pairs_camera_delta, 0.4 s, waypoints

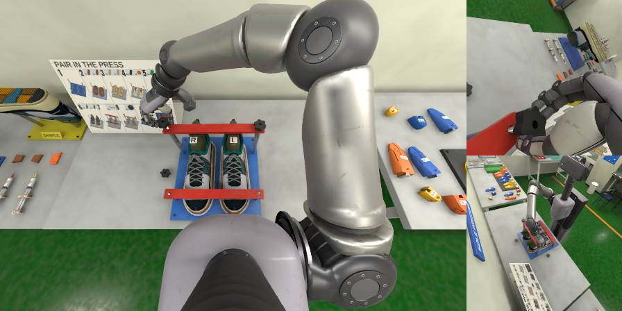R -222 -106 482, -7 36 93, -94 29 -18, 29, tips 13 16 105, 20 58 105, 5 58 105, -9 36 47. Base. Head 0 66. Camera 1442, 0 -41 -91

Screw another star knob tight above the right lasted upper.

position x=+0 y=+4 z=+8 rotation rx=+0.0 ry=-0.1 rz=-0.2 grip=-15 thumb thumb_x=+2 thumb_y=+21 thumb_z=-5 index index_x=-1 index_y=-10 index_z=-2 middle middle_x=+0 middle_y=-10 middle_z=-3 ring ring_x=+0 ring_y=+0 ring_z=+0 | base forward=+0 left=+0 turn_left=+0.0 | head pan=+0.1 tilt=-0.1
